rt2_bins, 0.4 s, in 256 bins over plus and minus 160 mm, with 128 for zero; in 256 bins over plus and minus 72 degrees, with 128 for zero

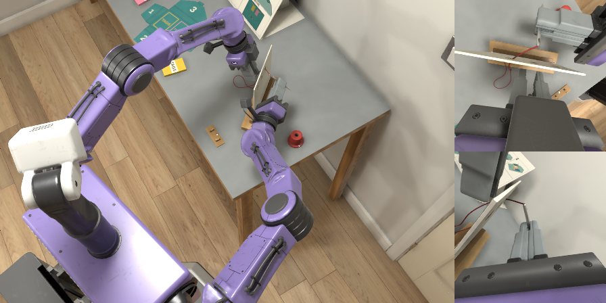R 706 109 999, 91 42 -1, 25 -52 82, 4. L 673 190 1004, 14 -31 -94, -90 -43 0, 16. Base. Camera 69 -381 2162, 29 34 -89, 71 -71 -4

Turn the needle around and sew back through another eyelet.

0 128 128 128 207 160 141 255 128 128 127 128 128 128 213 128 128 128
